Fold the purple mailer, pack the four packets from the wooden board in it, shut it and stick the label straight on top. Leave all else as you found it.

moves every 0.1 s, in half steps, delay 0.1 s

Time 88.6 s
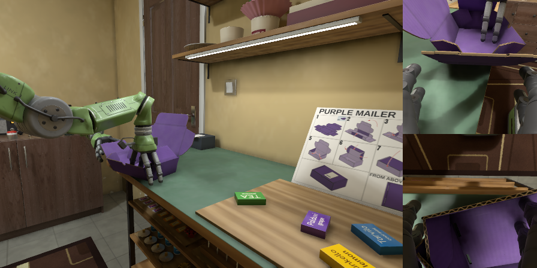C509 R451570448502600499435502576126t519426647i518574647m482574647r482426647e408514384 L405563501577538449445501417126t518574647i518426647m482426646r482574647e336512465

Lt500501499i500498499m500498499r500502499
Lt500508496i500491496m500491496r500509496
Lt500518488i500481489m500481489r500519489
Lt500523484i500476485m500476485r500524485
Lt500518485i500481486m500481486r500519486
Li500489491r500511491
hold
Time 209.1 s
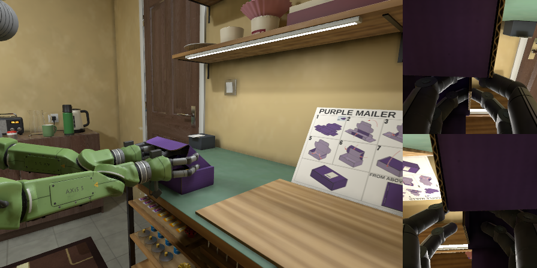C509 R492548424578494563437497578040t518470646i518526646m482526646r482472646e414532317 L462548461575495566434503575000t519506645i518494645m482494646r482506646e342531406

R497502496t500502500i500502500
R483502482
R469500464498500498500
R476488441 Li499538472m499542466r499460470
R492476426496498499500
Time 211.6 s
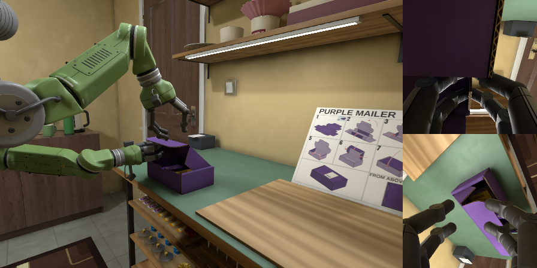C509 R480524418528591530408534482040t518472646i518528646m482528646r482472646e427505342 L462548460575495566434502575000t519506645i518494645m482494646r482506646e342532406

R474514592463454521500
R474516590465454521500
R476516588465456521500
R479522570472466518500
R486530542483478510500
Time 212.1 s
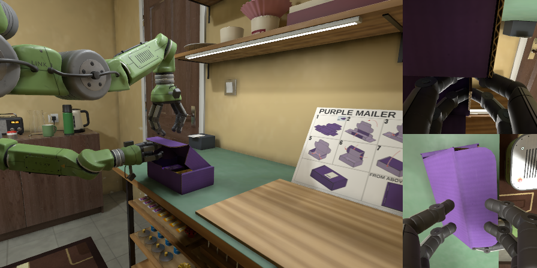C509 R473528441502600503420504440040t518472646i518528646m482528646r482472646e440489372 L462548461575495566434502575000t519506645i518494645m482494646r482506646e342532406

R493534519495490505500
R497532505
R499524496502500500500
hold
hold
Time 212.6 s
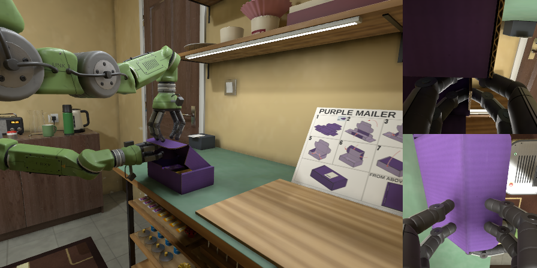C509 R472533443500600500423500436040t518472646i518528646m482528646r482472646e440490375 L462548461575494566434502575000t519506645i518494645m482494646r482506646e342532406

hold
hold
hold
R500504500
hold
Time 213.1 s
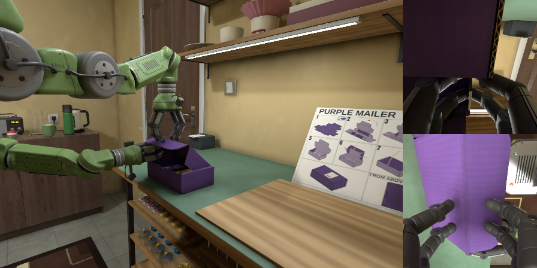C509 R472534443500600500423500436040t518472646i518528646m482528646r482472646e440490375 L462548461575494566434502575000t519506645i518494645m482494646r482506646e342532406

Ri500500501r500500501
hold
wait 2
Lt500475484i499535476m499539470r499463474
R500502498 Lt500488494i500518492m500520490r500481491
Lt500501500i500501500m500501500r500499500
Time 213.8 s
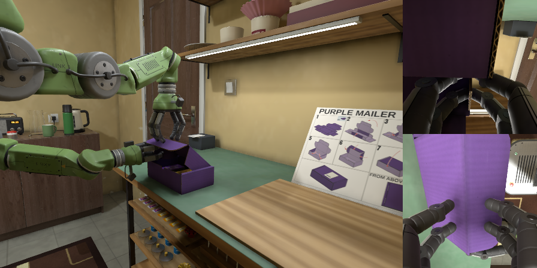C509 R472534443500600500423500436040t518472646i518528647m482528646r482472647e440490375 L462548461575494566434502575000t519506645i518494646m482494646r482506646e342532406

Lt500501500i500499500m500499500r500501500
Lt500501499i500498499m500499499r500501499
Ri500500499 Lt500500499i500498499m500499499r500501499
Lt500502499i500496499m500497499r500503499
Lt500510500i500489501m500488500r500512500
